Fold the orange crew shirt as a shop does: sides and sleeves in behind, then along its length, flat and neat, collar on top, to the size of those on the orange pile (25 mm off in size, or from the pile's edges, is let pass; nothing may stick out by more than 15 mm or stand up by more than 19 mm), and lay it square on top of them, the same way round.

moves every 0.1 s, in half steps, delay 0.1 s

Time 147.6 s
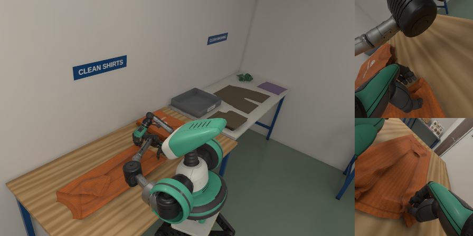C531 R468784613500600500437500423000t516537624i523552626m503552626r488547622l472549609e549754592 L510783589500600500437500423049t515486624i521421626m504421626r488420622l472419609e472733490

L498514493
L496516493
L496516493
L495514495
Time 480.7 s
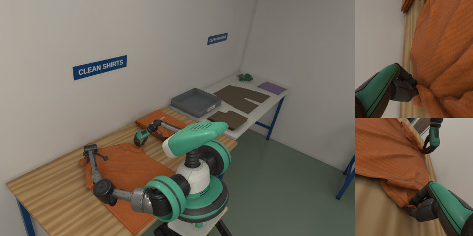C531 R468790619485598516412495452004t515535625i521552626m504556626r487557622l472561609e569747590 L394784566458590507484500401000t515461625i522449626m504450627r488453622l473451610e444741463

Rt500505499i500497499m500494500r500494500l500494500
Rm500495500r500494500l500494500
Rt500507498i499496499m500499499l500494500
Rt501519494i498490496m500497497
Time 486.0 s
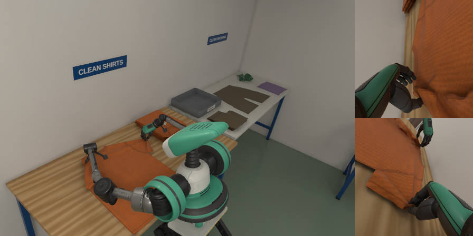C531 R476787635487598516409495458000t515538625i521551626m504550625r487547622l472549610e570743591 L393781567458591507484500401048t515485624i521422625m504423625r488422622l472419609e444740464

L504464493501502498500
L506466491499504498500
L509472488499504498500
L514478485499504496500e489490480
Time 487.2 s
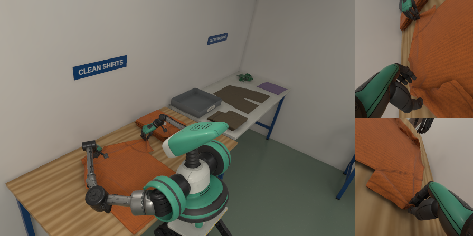C531 R476787635487598516409495458000t515538625i521551626m504550625r487547622l472549610e570743591 L406770552470595508470498405049t515486624i521421625m504421625r488421621l472419609e439738449

L526514472496508491500
L525516474496508493500
L521518476496508493500
L520520480496506493500
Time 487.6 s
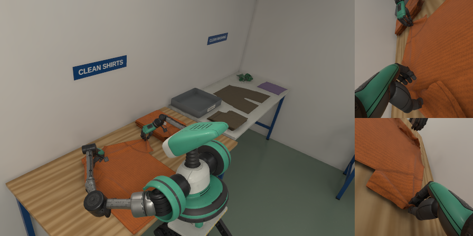C531 R476787635487598516409495458000t515538625i521551626m504550625r487547622l472549610e570743591 L412773547476597507464497407049t515486624i521421625m504421625r488421621l472419609e439740444

L517520482495504495500
L517518484497504495500
L511510490
hold
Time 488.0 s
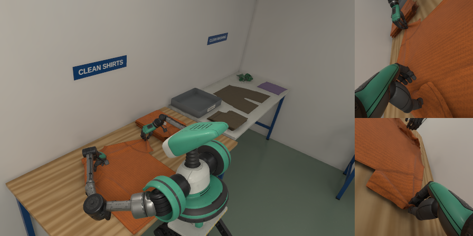C531 R476787635487598516409495458000t515538625i521551626m504550625r487547622l472549610e570743591 L415777543479598505461497408049t515486624i521421625m504421625r488421621l472419609e439742441

hold
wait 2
L500508500
L501518498499500498500
L501524498
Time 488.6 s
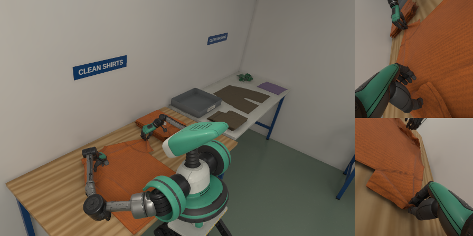C531 R476787635487598516409495458000t515538625i521551626m504550625r487547622l472549610e570743591 L415777543480598505461497408049t515486624i521421625m504421625r488421621l472419609e439743441

L501526498497500495500
L501526498
L501524498
L501520498e501500498
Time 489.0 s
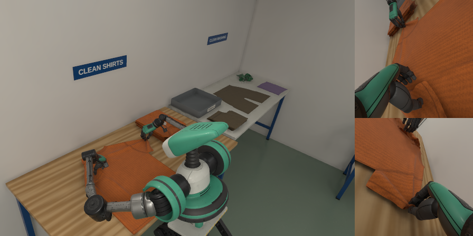C531 R476787635487598516409495458000t515538625i521551626m504550625r487547622l472549610e570743591 L415783543482598504461496408049t515486624i521421625m504421625r488421621l472419609e440745441

L500518500
L500512500
L501510498
hold
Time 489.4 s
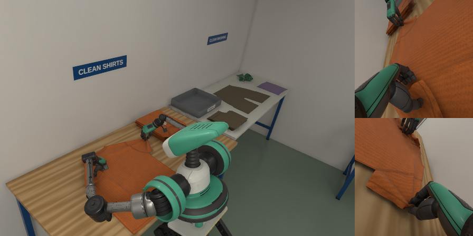C531 R476787635487598516409495458000t515538625i521551626m504550625r487547622l472549610e569743591 L415786543482598504461496408049t515486624i521421625m504421625r488421621l472419609e440745441

L500500500
hold
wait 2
L501500498502500499500t500494500i500505500m500505500r500505500l500504500
L499500498
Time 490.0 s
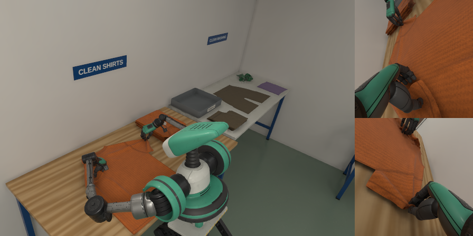C531 R476787635487598516409495458000t515538625i521551626m504550625r487547622l472549610e569743591 L415787543482598504461496408049t515486624i521421625m504421625r488421621l472419609e440745441

L499502498505500497500m500505500r500505500l500504500
L499502498t500496500i500504500m500505500r500505500l500504500
L499502498502500499500i500504500m500504500r500505500l500504500
L499500498t500497500i500504500m500505500r500505500l500505500
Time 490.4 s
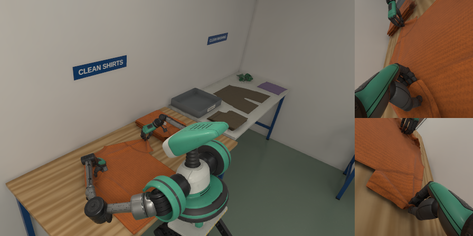C531 R476787635487598516409495458000t515538625i521551626m504550625r487547622l472549610e569743591 L415788542484598506461499408037t515480624i521427625m504428625r488427622l472424609e440746440

L499500498t500497500i500504500m500505500r500505500l500505500
L499500498t500497500i500504500r500505500l500505500
Lt500497500i500504500m500505500r500505500l500505500
L499498498t500497500i500504500m500505500r500505500l500505500
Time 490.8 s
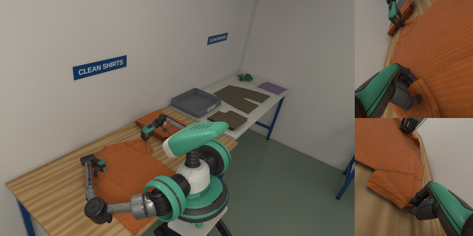C531 R476787635487598516409495458000t515538625i521551626m504550625r487547622l472549610e569743591 L415788542484598507461500408028t515476624i521432625m504434625r488434622l472430609e441746439

L499498498t500496500i500504500m500505500r500505500l500506500
Lt500496500i500504500m500505500r500505500l500506500
L499500498t500496500i500504500m500505500r500505500l501506500
Lt500496500i500504500m500505500r500505500l501506500
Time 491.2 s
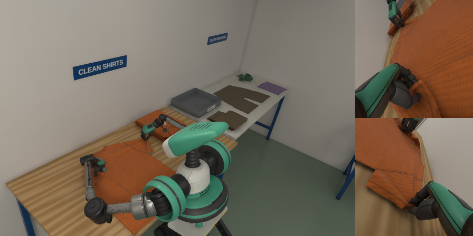C531 R476787635487598516409495458000t515538625i521551626m504550625r487547622l472549610e569743591 L414788542484598507461500408019t515472624i521437625m504440625r488440622l472437609e440746439

Lt500496500i500504500m500505500r500505500l500506500
Lt500496500i500504500m500505500r500505500l500506500
Lt500496500i500505500m500505500r500505500l500506500
Lt500495500i500505500m500505500r500505500l500506500
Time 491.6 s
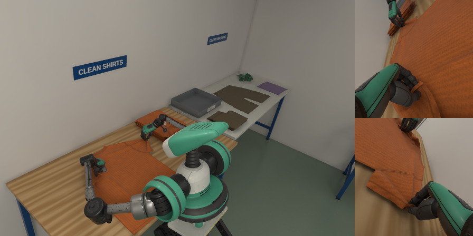C531 R476787635487598516409495458000t515538625i521551626m504550625r487547622l472549610e569743591 L414788542484598507461500408009t515468624i521442625m504446625r488446622l472445610e440746439

Lt500495500i500505500m500505500r500505500
Lt500495500i500505500m500505500r500504500
Lt500494499i500506499
Lt500492499i500507498
